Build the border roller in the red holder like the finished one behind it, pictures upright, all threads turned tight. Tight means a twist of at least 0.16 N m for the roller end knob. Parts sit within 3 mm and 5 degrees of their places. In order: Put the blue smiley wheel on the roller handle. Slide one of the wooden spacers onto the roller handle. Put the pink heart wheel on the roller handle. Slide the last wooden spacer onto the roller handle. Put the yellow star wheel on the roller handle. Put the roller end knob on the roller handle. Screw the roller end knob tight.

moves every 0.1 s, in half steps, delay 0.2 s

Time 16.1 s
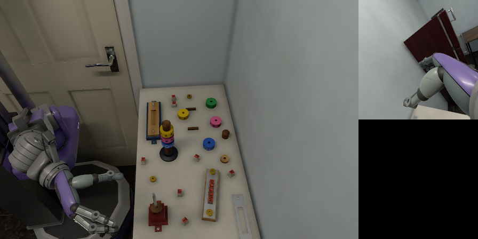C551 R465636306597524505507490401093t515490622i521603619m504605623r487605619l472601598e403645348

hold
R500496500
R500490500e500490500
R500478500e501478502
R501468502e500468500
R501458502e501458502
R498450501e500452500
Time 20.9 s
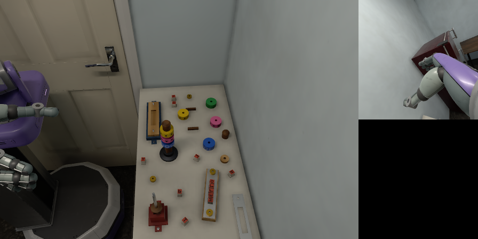C551 R450578304597524505507490401093t515490622i521603619m504605623r487605619l472602598e387587345

Ri498500500m500490501r500496501
Ri497500500m500468497r500473503l501488505
Ri495500500m501444480r501446490l504462505
Rm502448469r503439468l508441489
Rm502467473r504455457l509447470
Rr502480472l506470471
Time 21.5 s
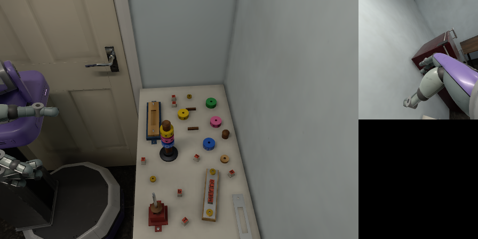C551 R450578304597524505507490401073t515490622i517603619m505551607r488552611l475563604e387587345

Rm501495492r501495489l504490483
Rm500497493r500499497l502498495
R506502508t500503500i500498501r501499495l502499495
R518508524499500503500t500506500i499495502
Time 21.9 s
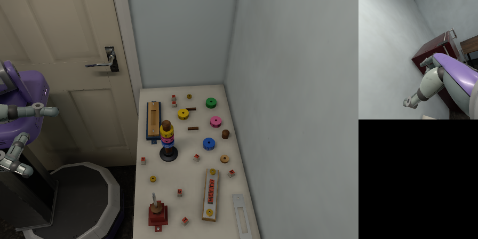C551 R450578304597524505507490401066t515490622i516603619m506538591r491532583l481533575e387587345

R534516544501500504500t500509500i499492502r500499497
R553522565500500507500t500510500i500490503
R564528582501500509500t500511500i500490502
R569530589502500511500t500505500
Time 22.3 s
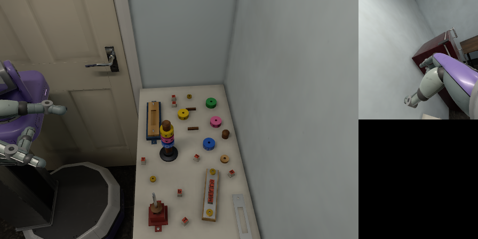C551 R456581311596527504507490401052t515499622i515595621m506537587r491531578l481532571e392588352

R569532589502500511500t500503500i500498500
R571532588502500511500t500502500i500499500
R571532588501500509500
R571530588501498509500
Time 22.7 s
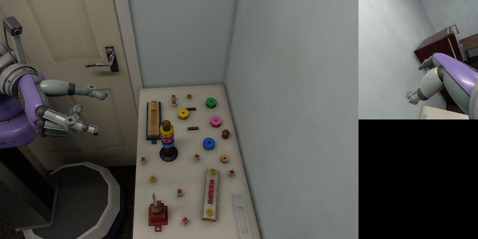C551 R468586327594533504507492401043t515505622i515589622m506537587r491531578l481532571e404591367

R571530588502498511500
R569530586502498511500
R569532586502500511500
R571532588501500509500
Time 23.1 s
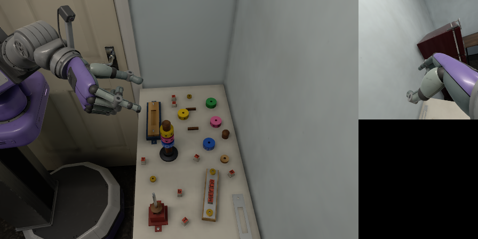C551 R482593345592539505508493401041t515507622i515589622m506537587r491531578l481532571e416593380

R569532589501500509500
R569534589502498511500
R566538584502498511500
R565546579502498511500
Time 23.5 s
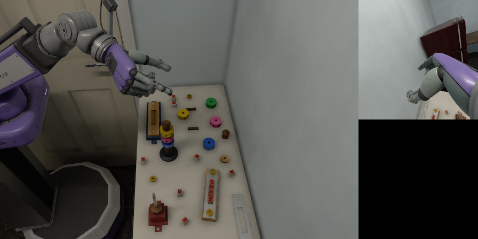C551 R496600362589545504508494400041t515507622i515588622m506537587r491531578l481532571e429596395

R564556578501500509500
R558566572501500509500
R553574568501500509500
R547584560501498509500
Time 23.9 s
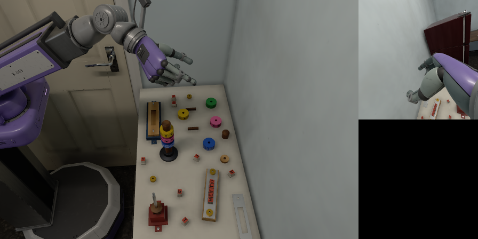C551 R509610379586551505508496400041t515507622i515588622m506537587r491531578l481532571e441601407

R542590552503498508500
R534598544503500508500
R529602536503500508500
R522608529500500507500
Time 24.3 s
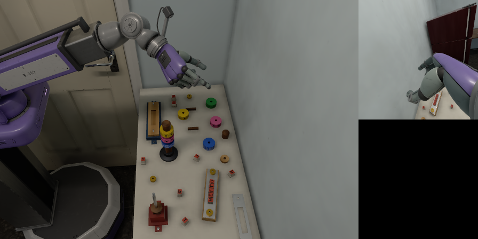C551 R520630392583556505508497400041t515507622i515588622m506537587r491531578l481532571e450614416

R517610522502500506500
R515612519502500506500
R513610516502500506500
R511610517502500506500
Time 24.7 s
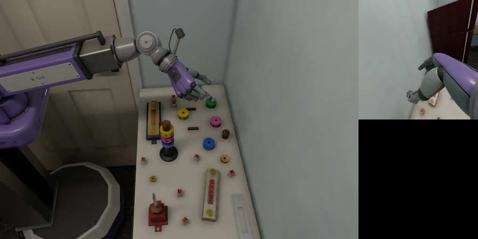C551 R523650397581559505508498400041t515507622i515588622m506537587r491531578l481532571e454631420

R511612517502500506500
R513612516502498506500
R513612516500500507500
R513610516
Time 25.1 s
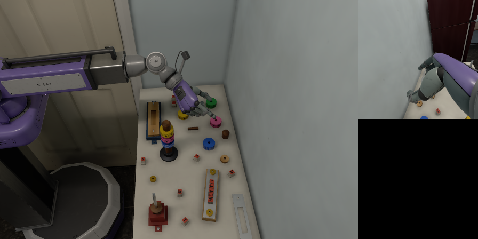C551 R526673400579561506508499400041t515507622i515588622m506537587r491531578l481532571e457648423

R511610517501500504500
R511608517502500506500
R510598515502500506500
R508574509
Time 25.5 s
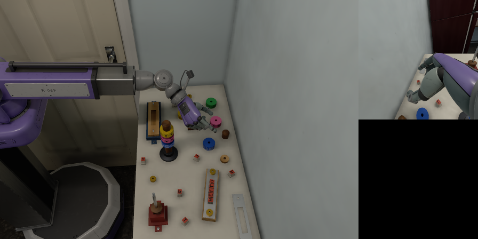C551 R529696404577564506508499400041t515507622i515588622m506537587r491531578l481532571e461666426

R503548505
R501524502501500502500
hold
R499500498
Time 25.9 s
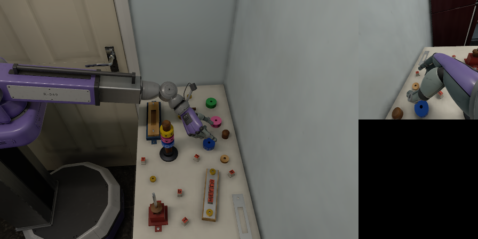C551 R531710406575565506508500400041t515507622i515588622m506537587r491531578l481532571e464675428

hold
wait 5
R497496499
R496496498
hold
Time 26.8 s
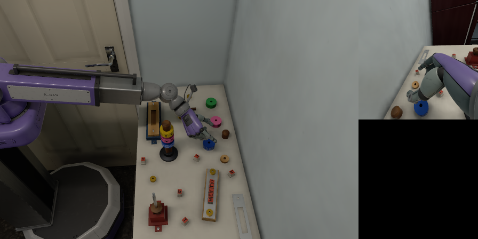C551 R531711406575566506508500400041t515507622i515588622m506537587r491531578l481532571e464675428

hold
hold
R498516504
R498534508
R497554514
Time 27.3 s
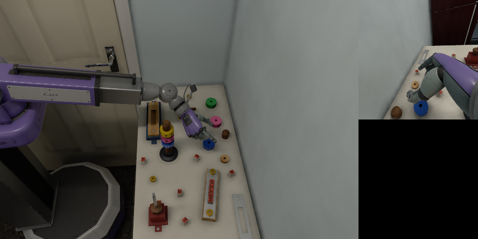C551 R530711406575566506508500400041t515507622i515588622m506537587r491531578l481532571e464676428

R497566517
R496572519
R496572519
R496572519
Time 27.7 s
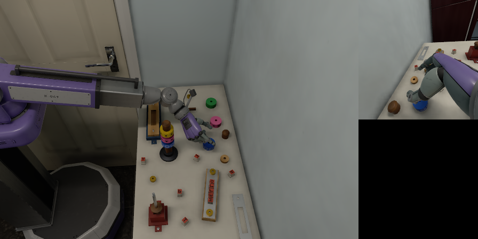C551 R530724409575565506508500400041t515507622i515588622m506537587r491531578l481532571e464687431

R495570518
R496554515
R497538509
R496522505
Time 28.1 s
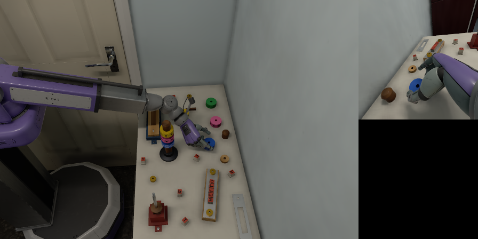C551 R530738413575565506508500400041t515507622i515588622m506537587r491531578l481532571e464698434

R498510501
hold
hold
hold
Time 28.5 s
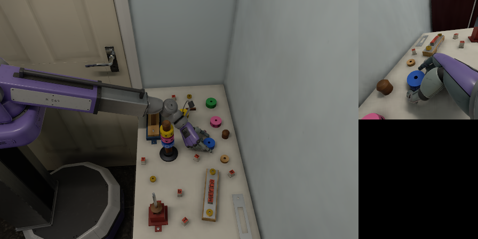C551 R529741414575566506508500400041t515507622i515588622m506537587r491531578l481532571e464701434

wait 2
Rt500501500i500489501
Rt500504500i500488501
Rt500508500i500490501
Rt500509500i500494500
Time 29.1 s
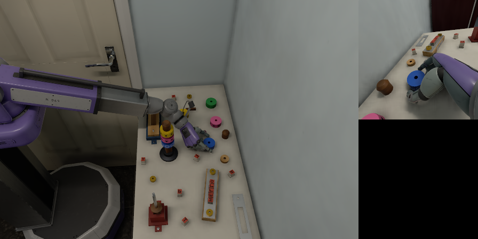C551 R529741414575566506508500400036t515508622i515580623m506537587r491531578l481532571e464701434

Rt500508500i500503500
Rt500501500
Ri500497500m500499499r500500498l501500499
Rt500505499i500490500m500498496r500499496l502499496
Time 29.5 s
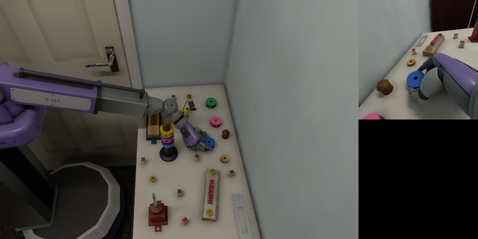C551 R529741414575566506508500400028t515515622i516580623m506537587r491531578l481532571e464701434

Rt501513497i501483498r500499496
Ri501486498m500498496r500499496l502499496
R497486499t501518497i502482498m501498496r500499496l502499496
R497464499t501519497m501498496r500499496l501499496
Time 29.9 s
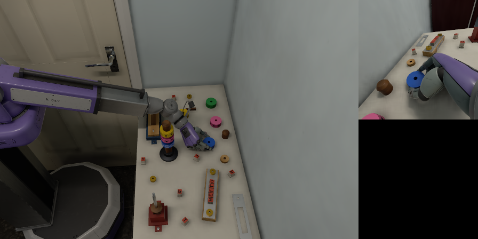C551 R529741414575566506508500400025t515515622i515575623m506535583r492530575l483531567e464701434

R496436493500502500500t501520496i502482497m500499496r500499496l501499496
R490410485500506500500t501518496i501482497m500499496r500499496l501500496
R486394478500508500500t501514497i500487498m500499496r500499496l501500497
R483388475500508500500t501516497i501485498m500499496r500499496l501500497
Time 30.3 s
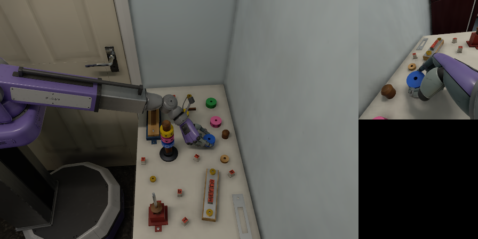C551 R529730413575566505507500400024t515516622i516575623m507533578r492529570l483530561e463691434

R485386474500510500500t502519497i502482498m500499496r500499496
R485386474500510500500t502519496m500500497r500500496l500501498
R483390471499510498500i502481497m500500497
R478392464499512498500t501517497i502482498r500500497
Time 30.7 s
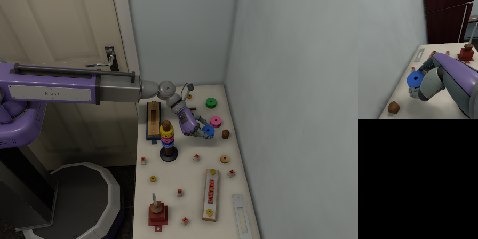C551 R525705407575566500500500400023t515516622i515576623m507532572r492528566l483530557e461672432

R473400453499514498500t501514498i502486499m500501498r500500497
R466408441500516500500t501513498i502487499
R457422428500516500500t500511498i501489499r500501498
R452438417499518498500t500509499i500491499m500500502r500501499l501500502
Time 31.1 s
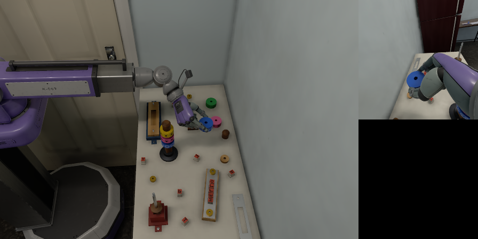C551 R520685397574567493490500401024t515515622i515576623m507532570r492528564l483531557e458655427

R447458410499520498500t500508499i500493499m500500504r499501501l501500504
R444474405499520498500t501507499m500501506r499501503l500500505
R443488404500520500500t501512498i501490499m500501505r499500503l500500505
R443498401500520500500t502517497i502484498m500500501r499500500l501500502
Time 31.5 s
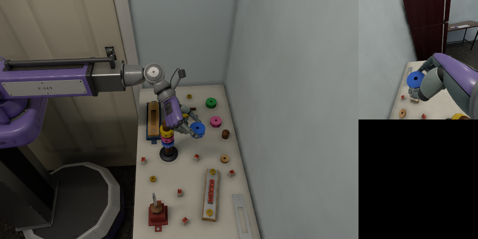C551 R509678378573566483477500403025t515515622i515576623m507533575r492529567l483531560e452648416

R443506401500518500500t501520496i502481498m500500498r500500497l501500499
R442512402499518498500m500499496r500500496l501500498
R442514402500518500500m500500496r500500496l501500498
R443514404498520501500t502518497m500500497r500500496
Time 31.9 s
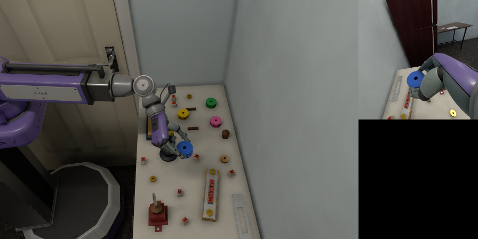C551 R499679361571566476467501406024t514516622i515576623m507533574r492529567l483531559e445649403

R443514404498520501500t502514497i502486498m500500498l501500499
R445514407500518500500t502511498i502489499
R447514410500516500500t501509498i501491499m500500501r500500499l501500501
R451516415500516500500t501512498i501489499m500500503r500500501l501500503
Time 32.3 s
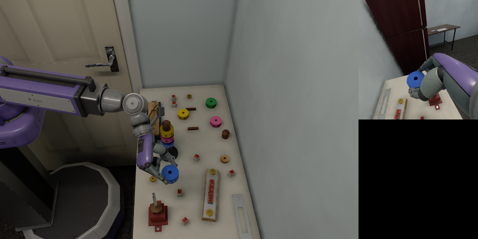C551 R488682341567566467456500410024t515515622i515575623m507533571r492529564l483531557e440651390

R452516421498516501500t501518497i501484498
R454518425498516501500t501520496i502482497m499500500r499500499l501500501
R462518436500512500500i502481497m500500498r499500497
R472518451500510500500l500500499
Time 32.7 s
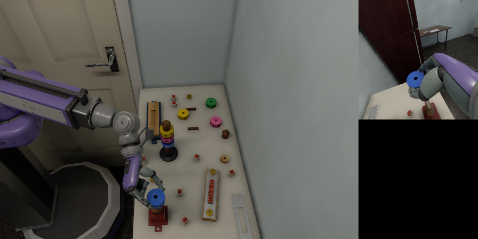C551 R477686323563566459446500416024t515516622i515575623m507532573r492529566l483530558e436654378

R482514469t502519496m500500498r500500497
R490508485
R495502496500502500500
hold
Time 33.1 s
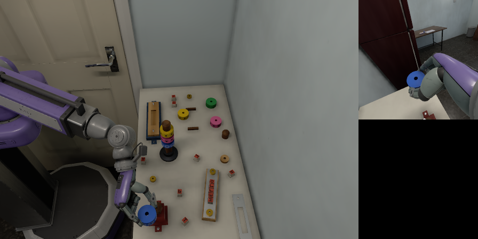C551 R474689317562566457443500418024t515516622i515575623m507533570r492529564l482530557e434656373

R500498500
hold
hold
hold
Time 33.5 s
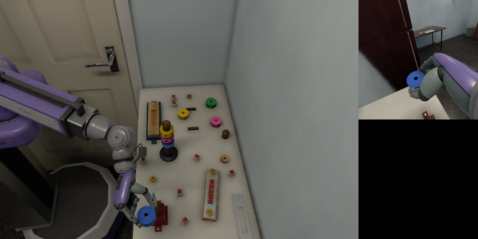C551 R474689317562566457442500418024t515516622i515575623m507533570r492529564l482530557e435657373

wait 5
R498500501
hold
hold
hold
R504498524
R506500549
R511502577
R514504589
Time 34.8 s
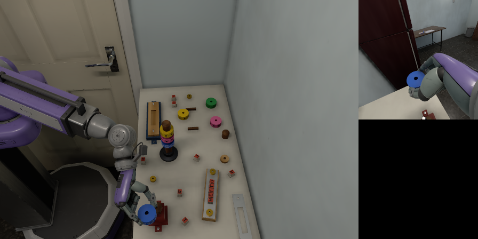C551 R475689321562566457442500418024t515516622i515575623m507533570r492529564l482530557e435657377

R513508578
R509512554
R503510527
hold
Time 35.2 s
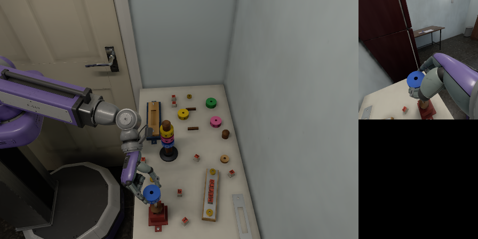C551 R477691337561566456442500418024t515516622i515575623m507533570r492529564l482530557e436658389

R498500501
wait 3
R499502498
R499506498
R499508498
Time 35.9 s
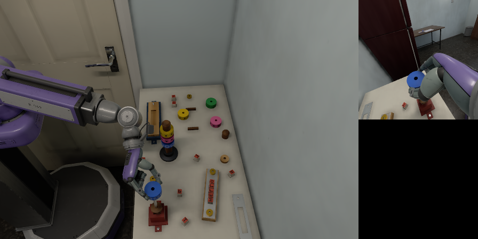C551 R477692337562566457442500418024t515516622i515575623m507533570r492529564l482530557e436659390

R497508499
R498506501
hold
R500500500
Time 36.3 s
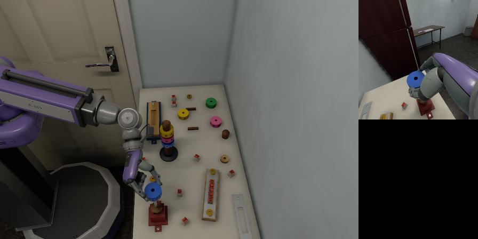C551 R477693337561566457442500418024t515516622i515575623m507533570r492529564l482530557e436660390

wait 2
R500520500
R500546500
R500570500
R497582499
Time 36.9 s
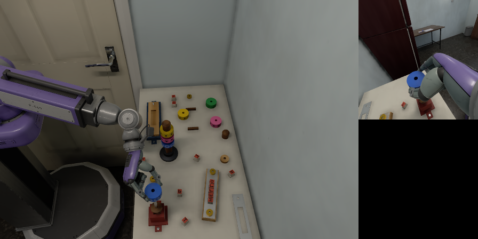C551 R477696337562566457442500418024t515516622i515575623m507533570r492529564l482530557e437664390

R497586499
R497578499
R500560500
R500538500
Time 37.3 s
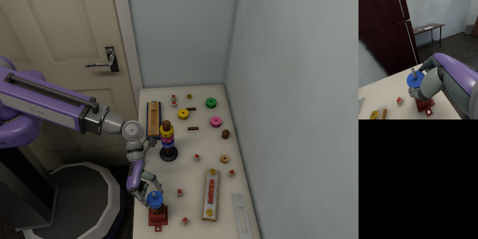C551 R477712337562566457442500418024t515516622i515575623m507533570r492529564l482530557e437677389

R498518501
hold
hold
hold
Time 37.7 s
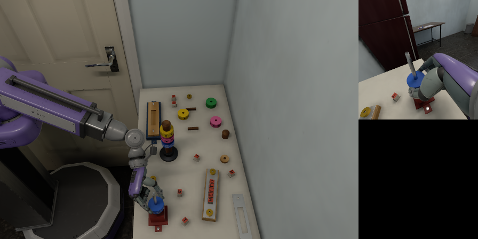C551 R477720337562566457442500418024t515516622i515575623m507533570r492529564l482530557e437682389

R500500500t500509499i501491500r500500499
R500502500t499500500i500499500r500500499
Rt500499500i500500499r499500500
Ri500500499r499500500
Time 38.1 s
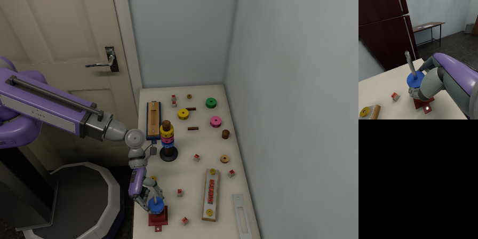C551 R477720337562566457442500418025t515515622i515577623m507532570r492529564l483530557e438682389

Rt500499500r500500499
Ri500501501r500500499
Rt500495500i500505501m500500501r500500501l500500501
Rt500492500i500510500m500501508r500500505l500500502
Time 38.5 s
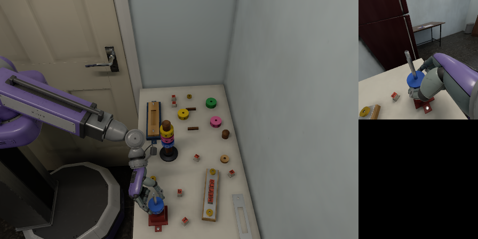C551 R477720337562566457442500418027t515513622i515578623m507532570r492529564l482530557e438682389

Rt500495500m500501506r499502509l500501508
Ri500504500m500502511l500501506
R500486500t500501500m500503509r499502508l500501509
R501462502m500503508l500501506
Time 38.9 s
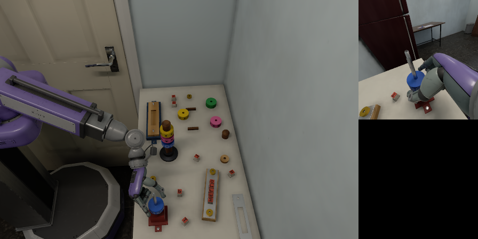C551 R477720337561566457442500418039t515507622i515587622m507534580r491530573l482531564e438682389

R506434508m499502505l500501505
R514408517500498500500
R521394524500496500500l500501502
R525388527
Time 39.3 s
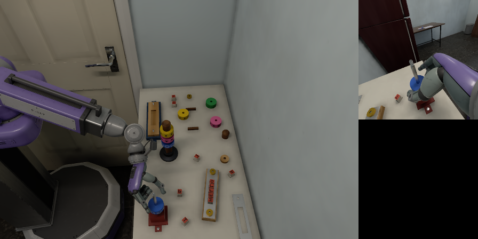C551 R479708339562566457443500418039t515508622i515587622m506536586r491531578l482532569e438672391

R531394535500496500500
R540398545
R551416558500496500500
R563434569498494501500
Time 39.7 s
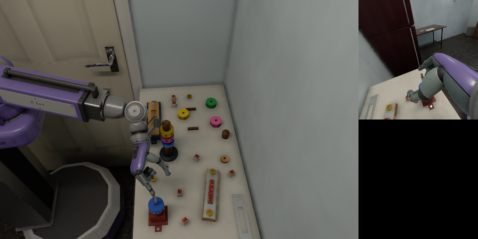C551 R485687346562567459445500417039t515508622i515587623m506536587r491531578l482532570e442655396

R572456579499494503500
R576476584501494502500
R575498587502494499500
R574518585500494500500
